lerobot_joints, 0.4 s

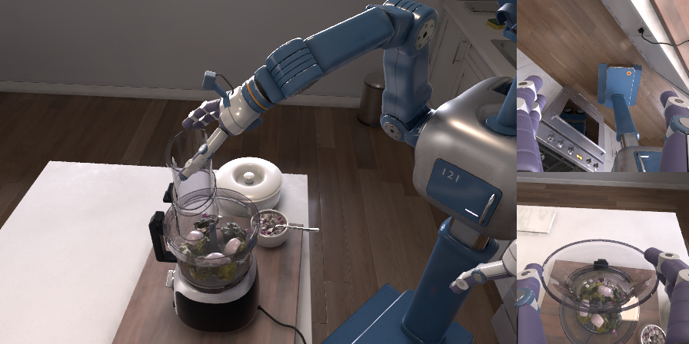R joints 159 -4 71 -37 -55 144, 690 -317 531, 55 -52 -65, -65 -76 6, 122, tips 0 -78 144, 12 54 149, -12 69 146. L joints 162 0 71 0 -90 90, 546 224 471, 0 0 -100, 0 -100 0, 126, tips 0 75 145, 12 -74 147, -12 -74 147. Torso joints 837. Camera 1008 227 988, -51 -57 -65, -75 66 1
{"right_j1.pos": 159.2, "right_j2.pos": -3.7, "right_j3.pos": 71.0, "right_j4.pos": -36.8, "right_j5.pos": -55.0, "right_j6.pos": 144.3, "right_grip.pos": 97, "right_thumb_x.pos": 0.0, "right_thumb_y.pos": -77.7, "right_thumb_z.pos": 144.5, "right_index_x.pos": 11.5, "right_index_y.pos": 54.0, "right_index_z.pos": 148.6, "right_middle_x.pos": -11.5, "right_middle_y.pos": 69.4, "right_middle_z.pos": 146.0, "left_j1.pos": 161.9, "left_j2.pos": -0.1, "left_j3.pos": 71.3, "left_j4.pos": 0.1, "left_j5.pos": -89.7, "left_j6.pos": 90.0, "left_grip.pos": 100, "left_thumb_x.pos": 0.0, "left_thumb_y.pos": 75.1, "left_thumb_z.pos": 145.4, "left_index_x.pos": 11.5, "left_index_y.pos": -74.1, "left_index_z.pos": 146.5, "left_middle_x.pos": -11.5, "left_middle_y.pos": -74.1, "left_middle_z.pos": 146.5, "t1.pos": 837.3}

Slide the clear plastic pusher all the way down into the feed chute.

{"right_j1.pos": 159.1, "right_j2.pos": -4.1, "right_j3.pos": 78.0, "right_j4.pos": -39.9, "right_j5.pos": -49.6, "right_j6.pos": 149.9, "right_grip.pos": 85, "right_thumb_x.pos": 0.0, "right_thumb_y.pos": -67.1, "right_thumb_z.pos": 148.6, "right_index_x.pos": 11.5, "right_index_y.pos": 53.6, "right_index_z.pos": 148.6, "right_middle_x.pos": -11.5, "right_middle_y.pos": 53.4, "right_middle_z.pos": 149.2, "left_j1.pos": 161.9, "left_j2.pos": -0.1, "left_j3.pos": 71.3, "left_j4.pos": 0.1, "left_j5.pos": -89.7, "left_j6.pos": 90.0, "left_grip.pos": 100, "left_thumb_x.pos": 0.0, "left_thumb_y.pos": 75.1, "left_thumb_z.pos": 145.4, "left_index_x.pos": 11.5, "left_index_y.pos": -74.1, "left_index_z.pos": 146.5, "left_middle_x.pos": -11.5, "left_middle_y.pos": -74.1, "left_middle_z.pos": 146.5, "t1.pos": 837.4}
